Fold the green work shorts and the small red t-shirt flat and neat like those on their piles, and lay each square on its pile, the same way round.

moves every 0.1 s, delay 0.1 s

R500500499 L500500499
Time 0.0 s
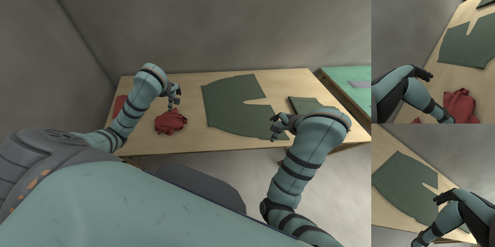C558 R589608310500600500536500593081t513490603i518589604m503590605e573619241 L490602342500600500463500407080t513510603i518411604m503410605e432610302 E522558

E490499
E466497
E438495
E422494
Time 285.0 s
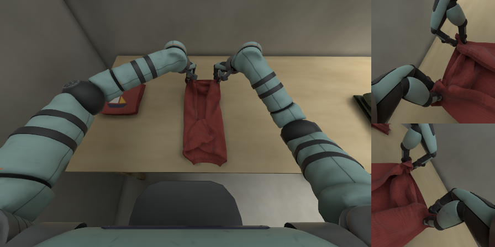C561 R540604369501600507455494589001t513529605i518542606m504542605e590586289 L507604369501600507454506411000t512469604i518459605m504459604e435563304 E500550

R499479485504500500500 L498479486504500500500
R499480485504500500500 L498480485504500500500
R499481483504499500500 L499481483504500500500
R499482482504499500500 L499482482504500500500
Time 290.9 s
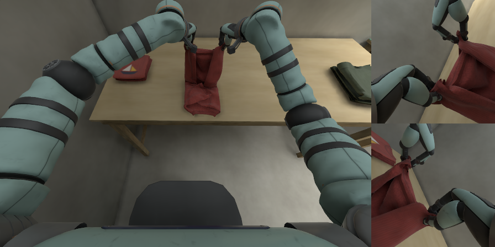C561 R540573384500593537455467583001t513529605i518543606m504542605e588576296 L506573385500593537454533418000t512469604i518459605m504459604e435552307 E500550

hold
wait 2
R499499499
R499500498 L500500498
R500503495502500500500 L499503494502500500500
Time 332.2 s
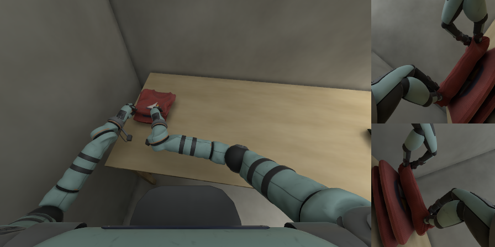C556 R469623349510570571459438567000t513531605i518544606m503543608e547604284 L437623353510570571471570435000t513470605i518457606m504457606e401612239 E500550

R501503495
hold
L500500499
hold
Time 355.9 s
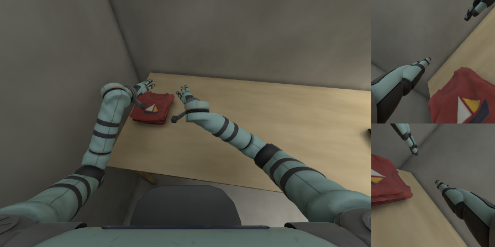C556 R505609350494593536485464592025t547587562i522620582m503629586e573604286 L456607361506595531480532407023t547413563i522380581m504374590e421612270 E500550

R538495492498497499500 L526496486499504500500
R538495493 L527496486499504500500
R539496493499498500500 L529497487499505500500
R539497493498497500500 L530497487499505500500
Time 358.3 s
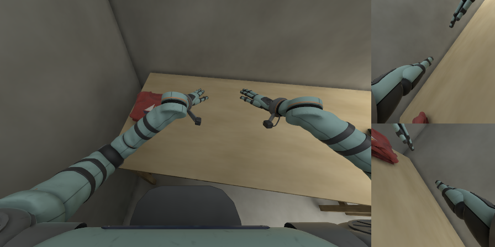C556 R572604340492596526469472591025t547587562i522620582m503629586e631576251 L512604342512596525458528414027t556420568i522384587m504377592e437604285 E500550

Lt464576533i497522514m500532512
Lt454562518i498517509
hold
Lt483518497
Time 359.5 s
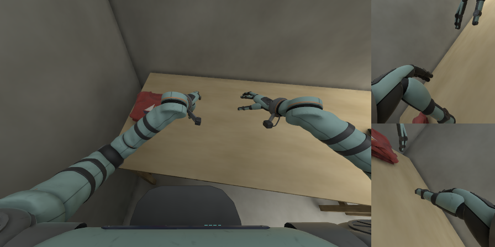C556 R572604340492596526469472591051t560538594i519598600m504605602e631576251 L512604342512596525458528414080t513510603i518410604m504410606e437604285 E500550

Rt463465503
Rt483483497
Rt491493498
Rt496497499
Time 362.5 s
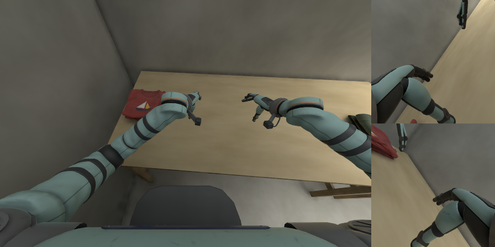C556 R572604339492596526469473591081t513490603i518588605m504590605e630576254 L512604342512596525458527413080t513510603i518410604m504410606e436604285 E500550

B444485444
B442485443
B443485445
B448486449
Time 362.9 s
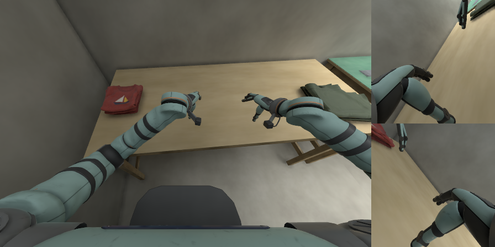C556 R572604339492596527469472591081t513490603i518588605m504590605e629576257 L512604342512596525458527414080t513510603i518410604m504410606e434604287 E500550

B455488455
B464490464
B475493476
B488497488
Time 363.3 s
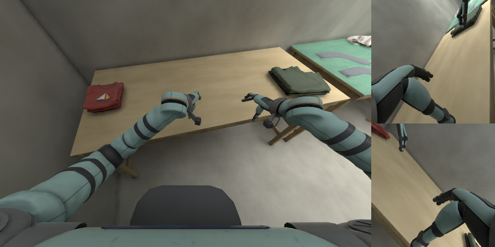C556 R572604340491596527469472591081t513490603i518588605m504590605e630576255 L512604343512596525458528414080t513510603i518410604m504410606e436605287 E500550

hold
hold
hold
hold
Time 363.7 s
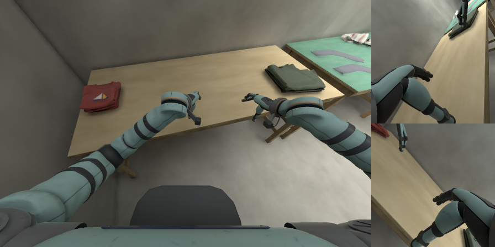C556 R572604339492596526469472591081t513490603i518588605m504590605e631576250 L512604342512596525458527413080t513510603i518410604m504410606e438604284 E500550

hold
hold
hold
hold
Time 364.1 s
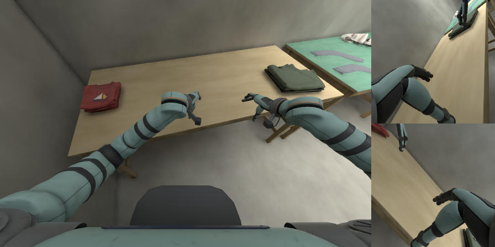C556 R572604340492596527469472591081t513490603i518588605m504590605e631576251 L512604342512596525458528414080t513510603i518410604m504410606e437604285 E500550

hold
hold
hold
hold
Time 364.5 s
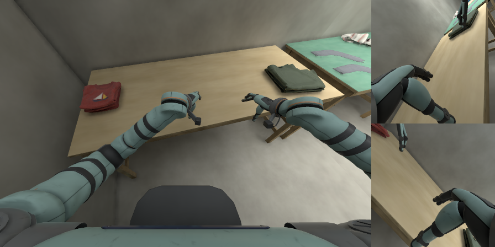C556 R572604340492596527469472591081t513490603i518588605m504590605e631576251 L512604342512596525458528414080t513510603i518410604m504410606e437604285 E500550

hold
hold
hold
hold
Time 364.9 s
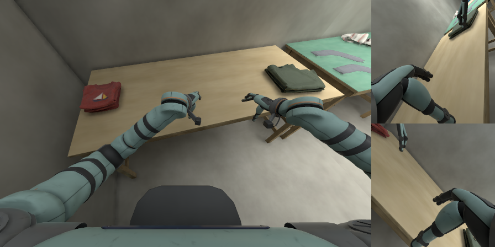C556 R572604340492596526469472591081t513490603i518588605m504590605e631576251 L512604342512596525458528414080t513510603i518410604m504410606e437604285 E500550

hold
hold
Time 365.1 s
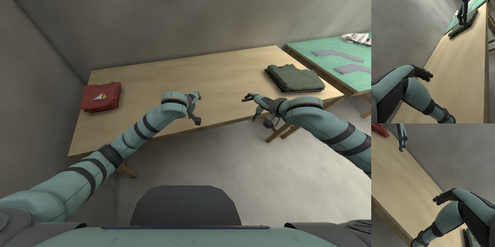C556 R572604340492596526469472591081t513490603i518588605m504590605e631576251 L512604342512596525458528414080t513510603i518410604m504410606e437604285 E500550

hold
hold
hold
hold
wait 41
done
